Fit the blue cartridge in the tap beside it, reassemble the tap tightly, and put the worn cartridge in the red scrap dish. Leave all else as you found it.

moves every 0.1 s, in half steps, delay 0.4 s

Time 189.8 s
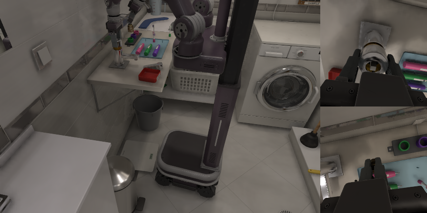C538 R453610609453588510520500598009e526510585 L441626556500600500519500598054e485527520

L501528497
hold
hold
L501510497
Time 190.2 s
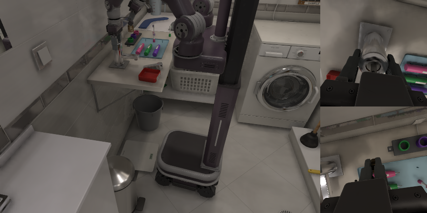C538 R453610608453588510520500598009e526510585 L441629556499600500519500598054e484530521

L501498497
L501496497
L501496497499500498516
hold
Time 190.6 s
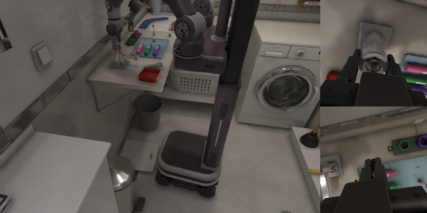C538 R453610609453588510520500598009e525510585 L441629556500600500519500598054e484530521

hold
hold
L502496499
L502484499
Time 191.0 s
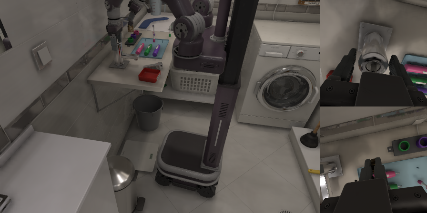C538 R453610609453588510520500598009e526510585 L441629556500600500519500598070e484530521

L502468499
L501444497
L505426496500502500500
L515434495501512502500
L526452496501526502493
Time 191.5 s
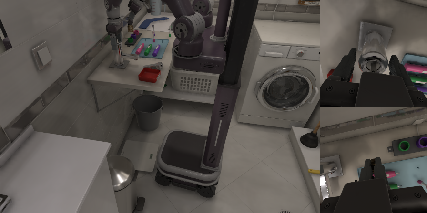C538 R453610609453588510520500598009e526510585 L441627556501600500519500598070e485528520

L544474494503548501500
L562488490505570503500
L571496487505582503500
L574496488503584503500
